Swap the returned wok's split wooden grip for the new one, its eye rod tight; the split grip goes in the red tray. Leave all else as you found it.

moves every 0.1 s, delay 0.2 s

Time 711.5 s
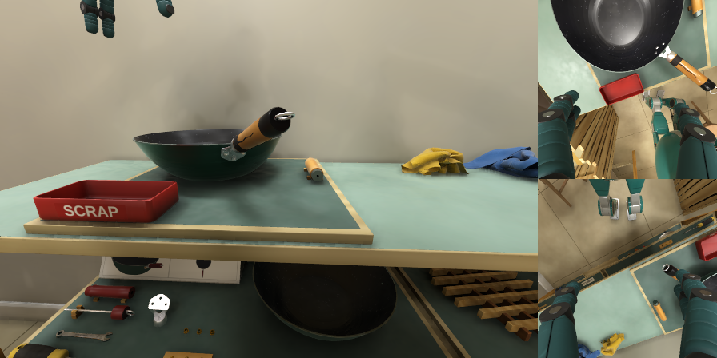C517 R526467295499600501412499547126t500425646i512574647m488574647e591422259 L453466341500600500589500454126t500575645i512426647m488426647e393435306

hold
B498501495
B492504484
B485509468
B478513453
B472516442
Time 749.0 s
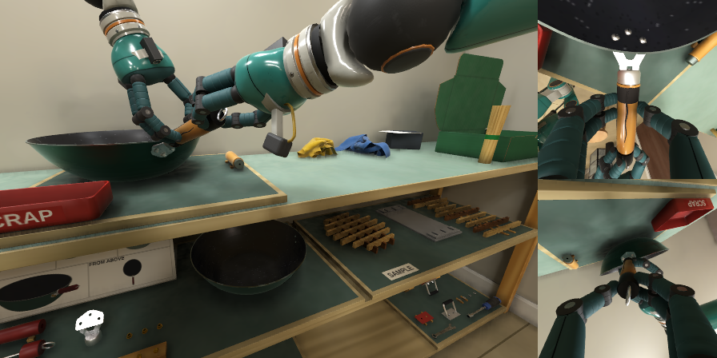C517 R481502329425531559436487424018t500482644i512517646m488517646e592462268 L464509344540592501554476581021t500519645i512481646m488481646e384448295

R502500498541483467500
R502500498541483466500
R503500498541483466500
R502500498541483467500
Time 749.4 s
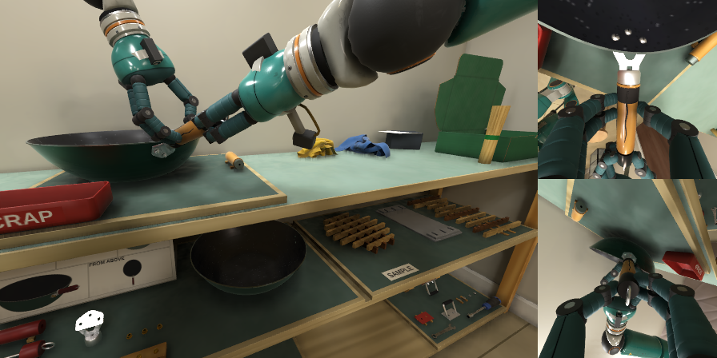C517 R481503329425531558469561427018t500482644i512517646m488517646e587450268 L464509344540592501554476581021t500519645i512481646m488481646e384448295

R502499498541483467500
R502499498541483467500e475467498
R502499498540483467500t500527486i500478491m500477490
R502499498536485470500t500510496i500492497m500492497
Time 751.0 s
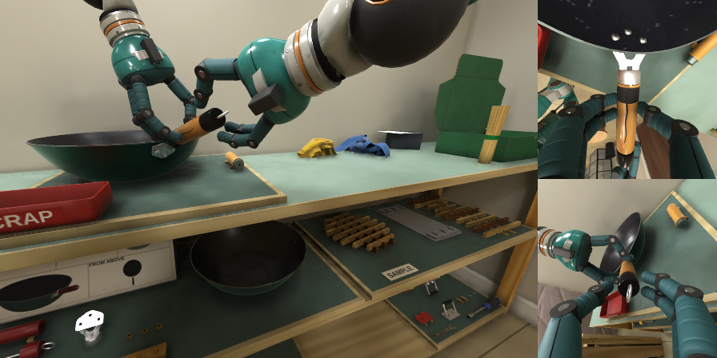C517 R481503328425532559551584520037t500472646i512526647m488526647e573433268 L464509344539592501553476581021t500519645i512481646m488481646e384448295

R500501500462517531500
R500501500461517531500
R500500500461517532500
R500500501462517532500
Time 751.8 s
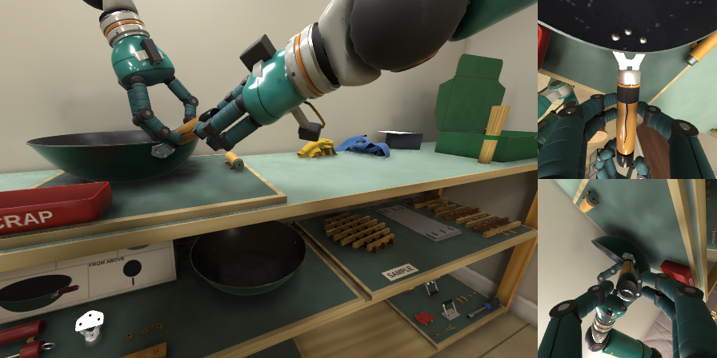C517 R481503329425532559458546422037t500472646i512526647m488526647e589455268 L464509344539592501553476581021t500519645i512481646m488481646e384449295

R500500500462517531500
R500501500462517531500
R500501501462517531500
R499500501461517531500e504527497
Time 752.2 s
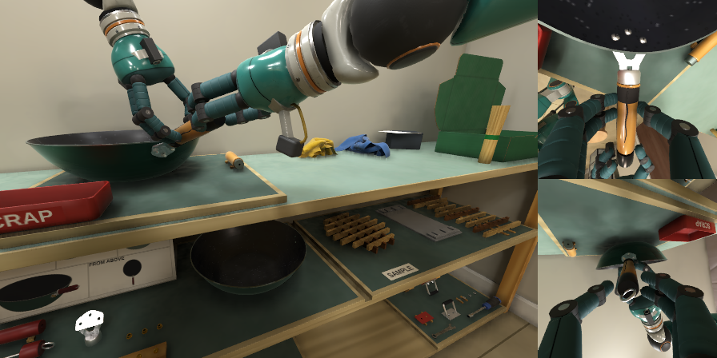C517 R481503329426532559433472431037t500472646i512526647m488526647e593466267 L464509344539592501553476581021t500519645i512481646m488481646e384448295

R499501500461517531500
R500501500463517530500e502530495
R500501500466515527500
R499500500472512523500
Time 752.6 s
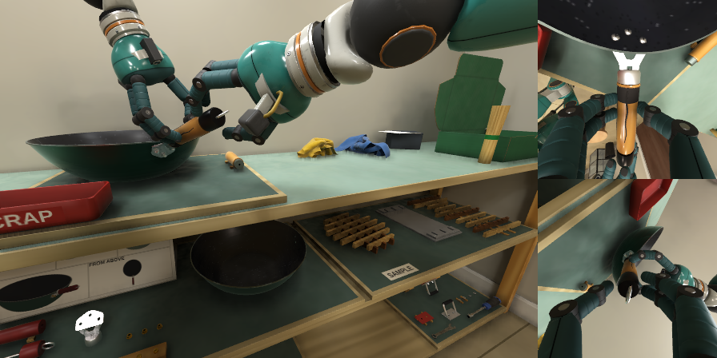C517 R482503329426532559450415483037t500472646i512526647m488526647e594479265 L464509344539592501553476581021t500519645i512481646m488481646e384448295

R499500500484507513500
R500500501495503504500
hold
R500500500
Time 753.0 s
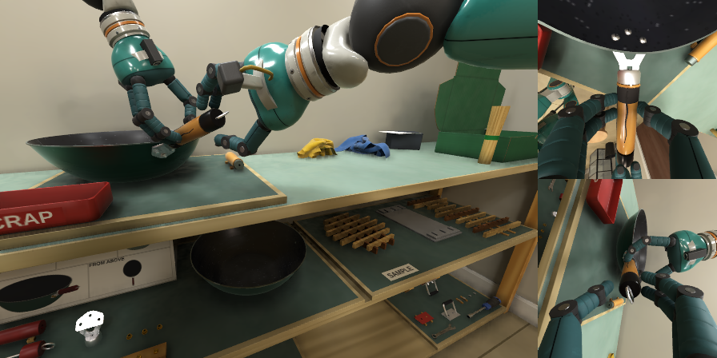C517 R482503330425532558474405519037t500472646i512526647m488526647e594486264 L464509344539592501553476581021t500519645i512481646m488481646e384448295

Rt500505500i500496500m500495500
Rt500506500i500495500
Rt500506500i500495500m500495500
Rt500506500i500495500m500495500
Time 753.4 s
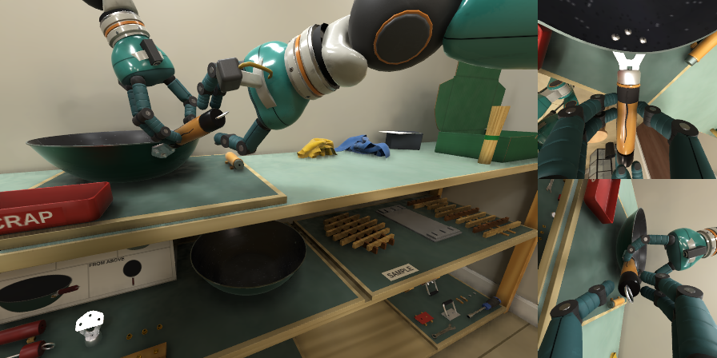C517 R482503330426532559475405520033t500475646i512525647m488524647e594486264 L464509344539592501553476581021t500519645i512481646m488481646e384448295

Rt500506500i500495500m500495500
Rt500506500i500495500m500495500
Rt500507497i500494498m500494498
R499500500t500522489i500483493m500483493
Rt500534480i500473487m500473487
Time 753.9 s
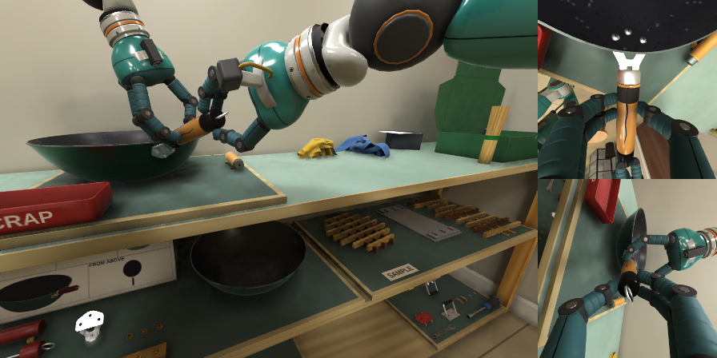C517 R482503330426532559475405519021t500481646i512520647m488519647e594486264 L464509344539592501553476581021t500519645i512481646m488481646e384448295

Rt500536477i500471486m500471486
Rt500536477i500470486m500470486
hold
R500500499502499499500
R501500499512494491500
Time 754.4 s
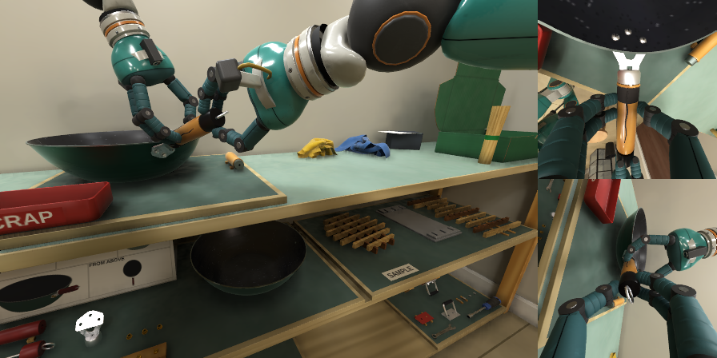C517 R482503330426532559475405519018t500483645i512518646m488518646e594486264 L464509344539592501553476581021t500519645i512481646m488481646e384448295

R501499500523489481500
R501499500532486474500
R501499499537484470500
R501500499539483469500e497466505
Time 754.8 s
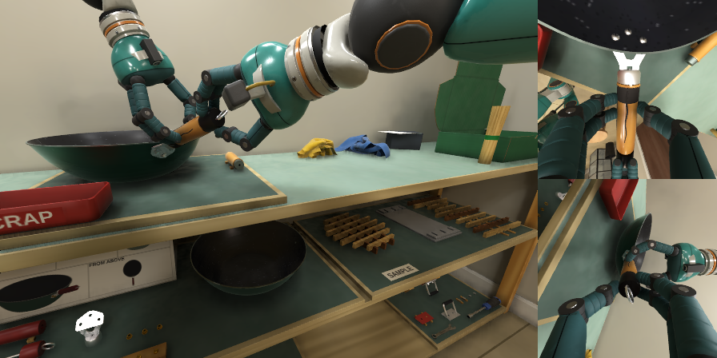C517 R482503330425531559457410493018t500483645i512518646m488518646e594482265 L464509344539592501553476581021t500519645i512481646m488481646e384448295

R501500499539483468500
R501500498539483468500
R501500498539483468500
R502500498539483468500
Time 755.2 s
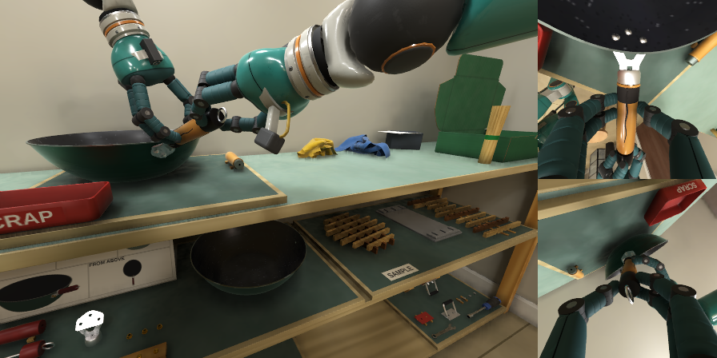C517 R481503329425531559434467433018t500483645i512518646m488518646e593466267 L464509344539592501554476581021t500519645i512481646m488481646e384448295

R502500498539483468500
R501501498539483467500
R502501498539483467500
R502501498539483468500
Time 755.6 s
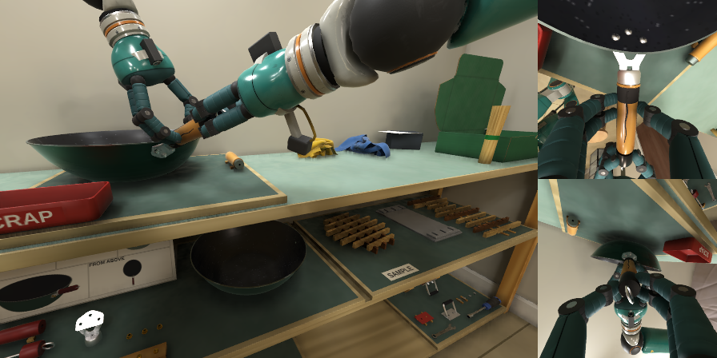C517 R481503329425531559455542421018t500483645i512518646m488518646e589455268 L464509344539592501554476581021t500519645i512481646m488481646e384448295

R502501498539483468500
R502500498539483468500e482468499
R502500499539484468500
R502500499539484468500
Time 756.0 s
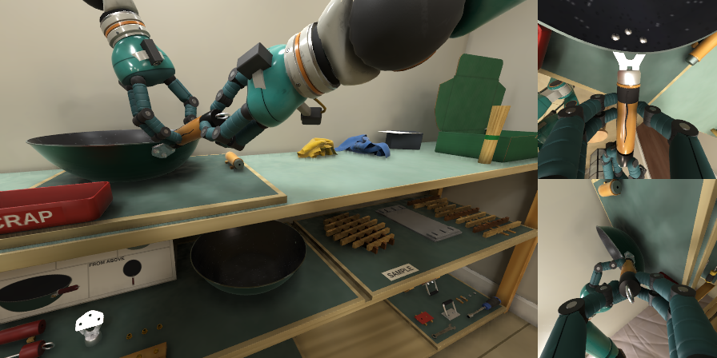C517 R481503329425531558505590457018t500484645i512519646m488518646e583444268 L464509344539592501554476581021t500519645i512481646m488481646e384448295

R500500500538484468500
R500499500535485472500
R500499500528488477500t500534479i500469485m500470485
R500500501516494486500
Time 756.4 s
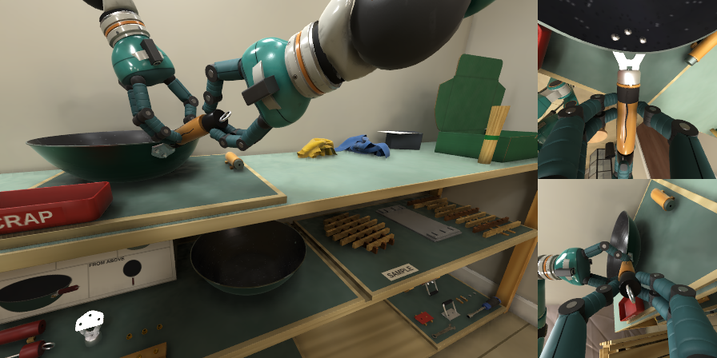C517 R481503328425532558546588511017t500484644i512519647m488518646e575435268 L464509344539592501553476581021t500519645i512481646m488481646e384448295

R500499501
R500500500501500500500
hold
hold
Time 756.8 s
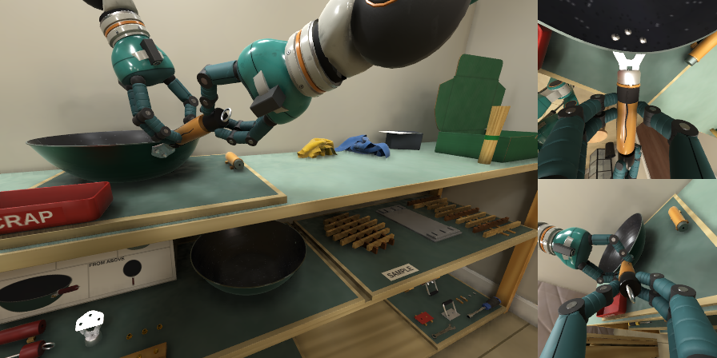C517 R481503328426532559558575533017t500484644i512519647m488518646e569429267 L464509344539592501553476581021t500519645i512481646m488481646e384448295

hold
hold
R501500501
hold
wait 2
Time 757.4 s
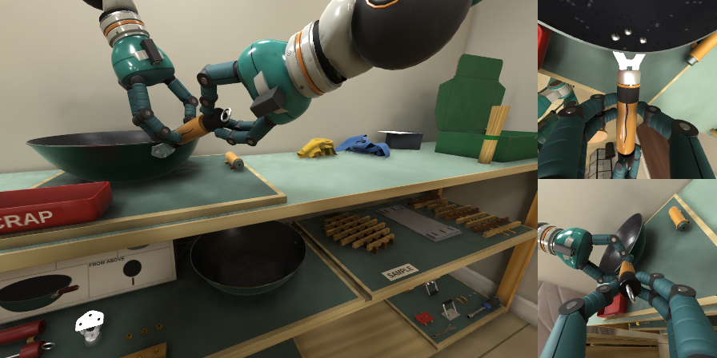C517 R481503328425531559557575533017t500484644i512519647m488518646e569430267 L464509344539592501553476581021t500519645i512481646m488481646e384448295

R499500501 L500500500
R498501502 L501500499
R498501502 L502499499
R498501502 L502499498
R498501502 L503499498
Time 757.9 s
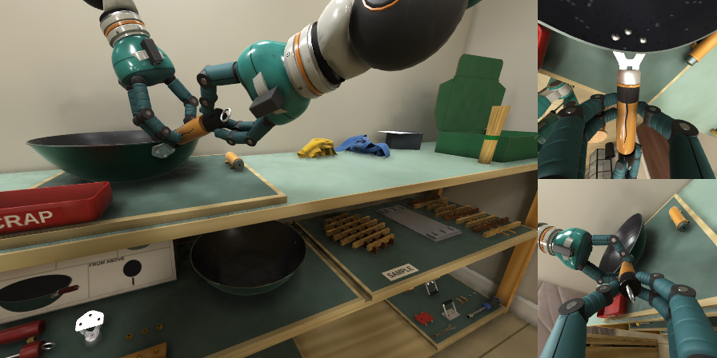C517 R480503328425531559557575533017t500484644i512519647m488518646e569430267 L464509344539592501553476581021t500519645i512481646m488481646e384448295

R497501502 L503498497
hold
hold
R496501504 L504498497
hold
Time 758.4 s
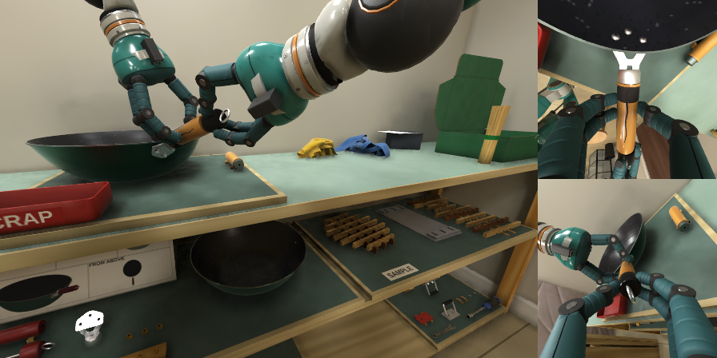C517 R480504329425531559557575533017t500484644i512519647m488518646e569430267 L464509344539592502553476581021t500519645i512481646m488482646e384448295

R496502504t500533480i500468484 L504498497t500464480i500530484m500529485
Lt500463479i500528486m500527487
hold
R496501502
hold
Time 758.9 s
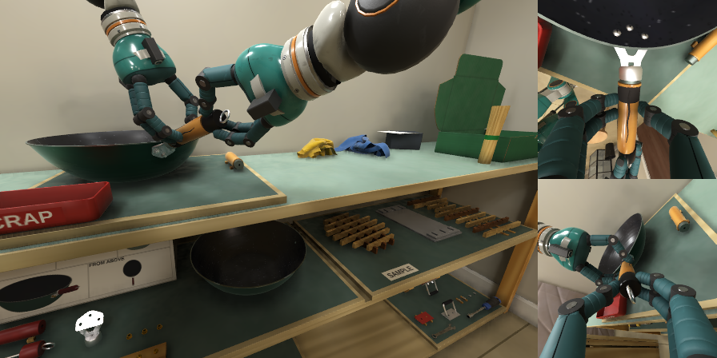C517 R480504329425531559557575533017t500484644i512519646m488518646e568431268 L464509344539592501553477581021t500520646i512483645m488483645e384448295

R499500500
R503498497e500494497
R513494490
R523490483
R531487477499499500500e539492482
R534487474e546493477
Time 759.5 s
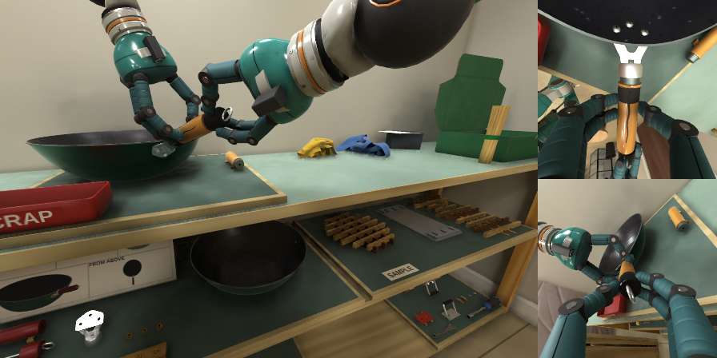C518 R484502326425531559557575533017t500484644i512519647m488518646e573427264 L465508343539592501554477581021t500520646i512483645m488483645e384448295

R535486473500499500500e544492473
R534485473e546497470 L500499499
R533486473500499500500 L502498498
R531488475 L505498496
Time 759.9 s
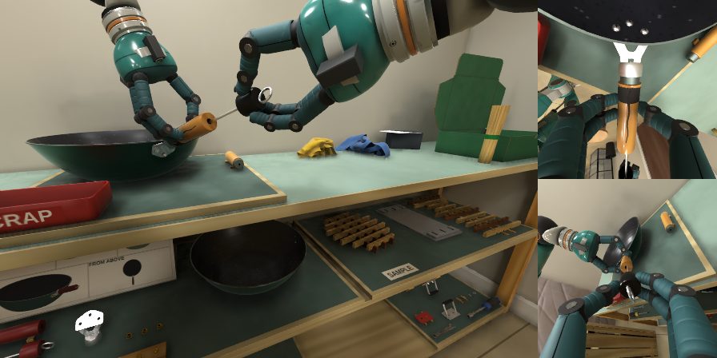C517 R499495315425532558557575533017t500484644i512519647m488518646e593424253 L465508343539592501554477581021t500520646i512483645m488483645e384448295

R523491482 L505496492
R514494489 L502495489
R506497495 L494495486499497502500
R502499499 L486495485498493504500
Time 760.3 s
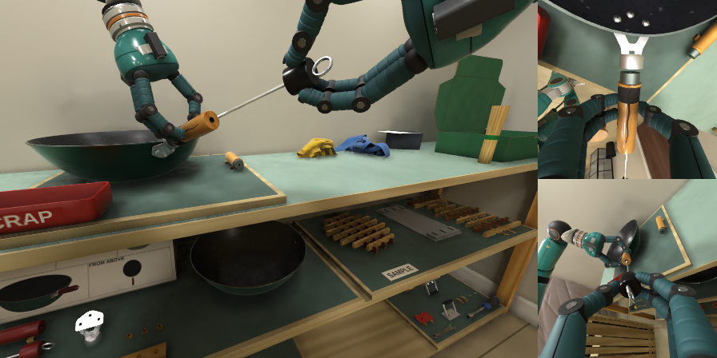C517 R511491306425532558557575534017t500484644i512519647m488518646e605424241 L467507341539592501554476581021t500520646i512483645m488483645e384448295

L481495484498490507500
Rt500533481i500468483 L479495483498487509500t500462478i500528487
L478495484497486510500
L478496484497486510500e494508491
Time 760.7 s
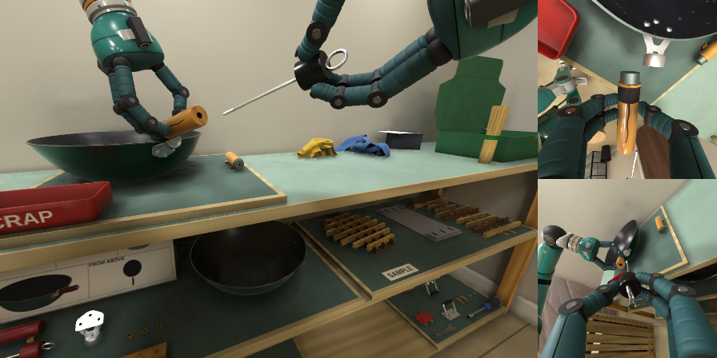C517 R512490305425532558557575534017t500484644i512519647m488518646e606424241 L462505335533594503547481586021t500520646i512483645m488483645e380450290

L478496484497486510500e494507491
L478495484497486510500
L477497486497486510500
L477499488498486510500
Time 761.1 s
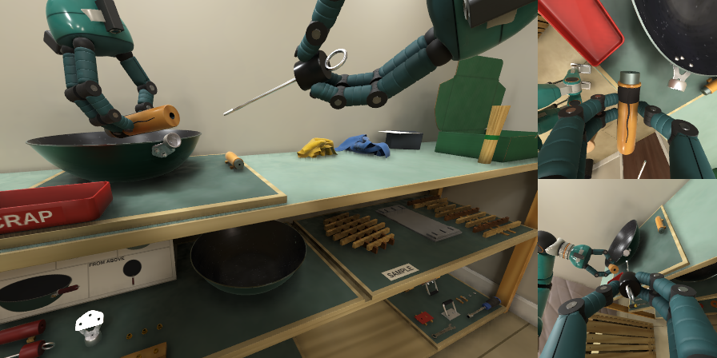C517 R512490305425532558557575534017t500484644i512519646m488518646e606424241 L451503328518598505530490595021t500520646i512482645m488482645e377452285

L476501490497486510500
L475503493497486510500
L474505494497486510500
L474505494497486510500e497502494
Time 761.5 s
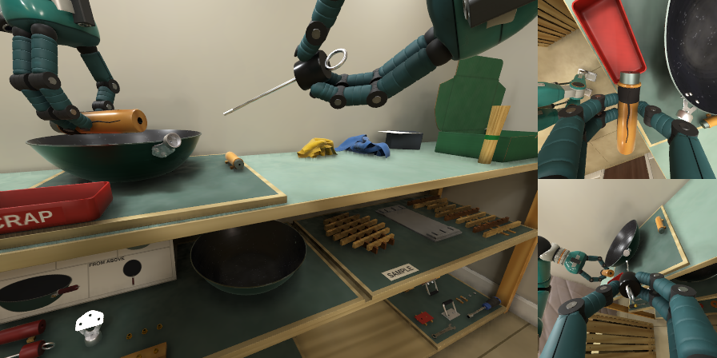C517 R512490305425532558557575534017t500484644i512519646m488518646e606424241 L440503322502600503509497599021t500520646i512482645m488482645e375453281

L474504494498486510500e497504494
L474504494498486510500
L474505494497486510500
L475506495497487509500
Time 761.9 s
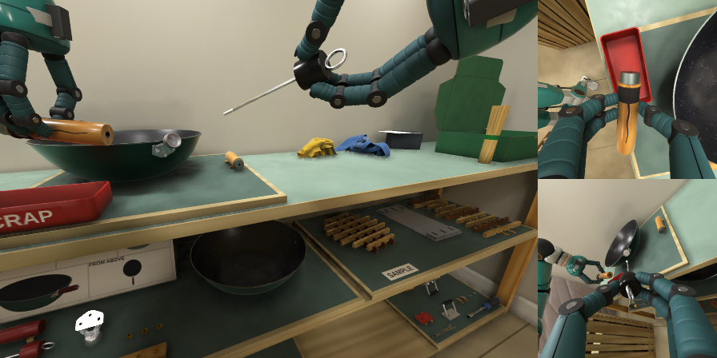C517 R512490305425532558557575534017t500484644i512519646m488518646e606424241 L427505319485599498485500599021t500520646i512482645m488482645e374454277

L480510497498489508500e499492495
L485515498499492506500
L492515500499496504500
R500500500 L497512502t500462477m500526488
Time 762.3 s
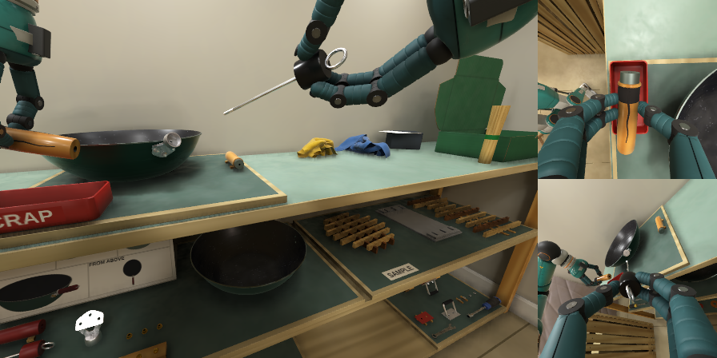C517 R512490305425532558557575534017t500484644i512519646m488518646e606424241 L417508317474596490467501595021t500520646i512482645m488482645e374451275

L499507501500500500500
hold
hold
hold
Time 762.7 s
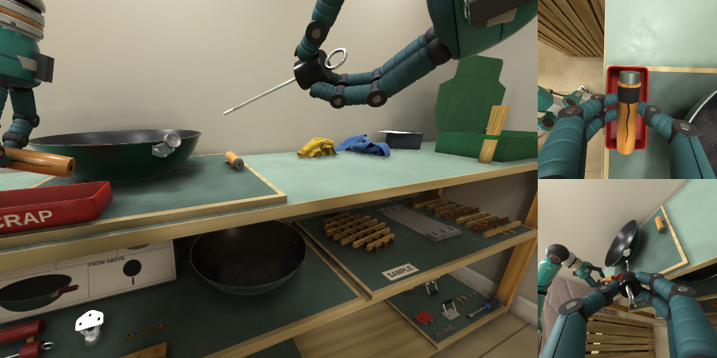C517 R512490305425532558557575534017t500484644i512519646m488518646e606424241 L415513318472595489465500594021t500520645i512482645m488482645e374451276

L500504501
L500509501
L500515502500499500500
L500520502
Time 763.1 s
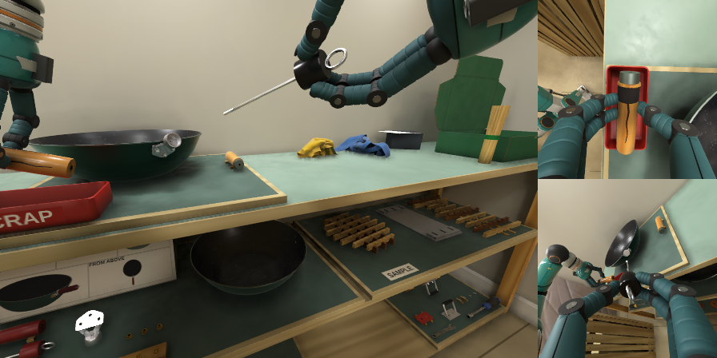C517 R512490305425532558557575534017t500484644i512519646m488518646e606424241 L415514318472596489465500594021t500520645i512482645m488482645e374451276

L500521501501499500500
Rt500533482i500468482m500469484 L500519500t500470485i500522491m500521492
L500514500500499500500t500489496i500508498m500507498
L500509500t500501500i500499500m500499500
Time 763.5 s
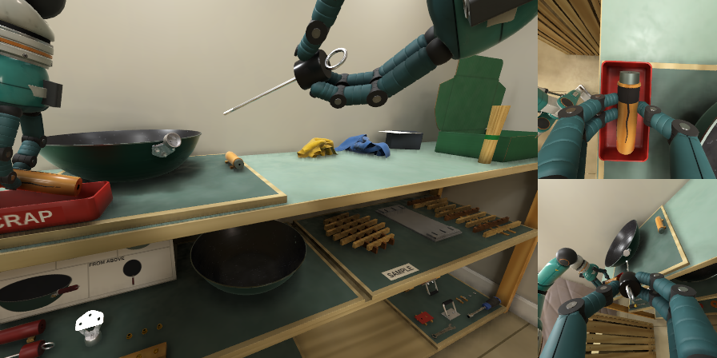C517 R512490305425532558557575534017t500484644i512519646m488518646e606424241 L415523318472595489464500593021t500520645i512482645m488482645e375450278

Lt500502500i500498500m500499500
Lt500503500i500498500m500498500
Ri500469483m500471485 Lt500503500i500497500m500497500
Lt500505500i500495500m500495500
